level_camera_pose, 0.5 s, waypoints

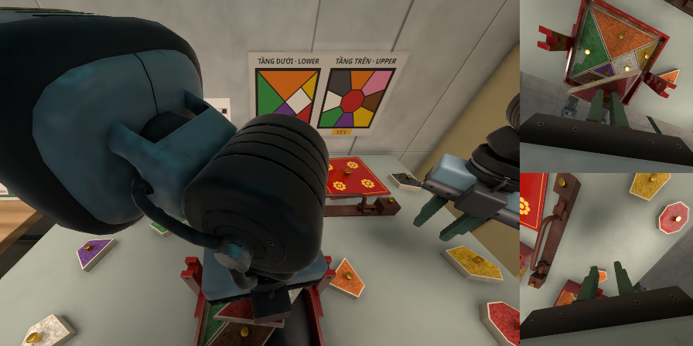R 312 278 170, -3 100 -2, 71 1 -70, 29. L 3 284 73, 0 100 0, 99 0 17, 13. Base. Head 0 41. Camera 450, 0 66 75, 100 0 0
R578569292497600498571501430029 L501571268500600500599500517013 B500500500 E500500

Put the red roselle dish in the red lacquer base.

R596572299500600500563500422029 L515591264501600501596499526000
